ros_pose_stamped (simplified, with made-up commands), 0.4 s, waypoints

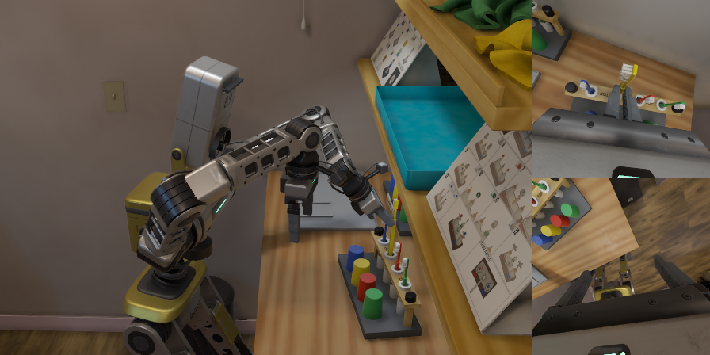R 368 -167 1230, 0 0 -100, 0 -100 0, 110. L 532 176 1065, 61 26 -74, 38 -93 -2, 8. Base. Camera 633 -1291 1932, -26 85 -46, 96 29 -1
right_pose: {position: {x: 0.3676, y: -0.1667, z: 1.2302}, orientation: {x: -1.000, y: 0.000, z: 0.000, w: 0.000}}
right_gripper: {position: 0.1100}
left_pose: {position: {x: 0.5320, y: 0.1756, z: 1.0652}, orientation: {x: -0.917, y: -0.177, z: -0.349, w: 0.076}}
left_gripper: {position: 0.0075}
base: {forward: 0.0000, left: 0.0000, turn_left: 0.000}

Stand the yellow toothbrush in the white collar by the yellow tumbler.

left_pose: {position: {x: 0.5317, y: 0.1764, z: 1.0262}, orientation: {x: -0.917, y: -0.177, z: -0.349, w: 0.076}}
left_gripper: {position: 0.0048}
base: {forward: 0.0001, left: -0.0001, turn_left: 0.000}
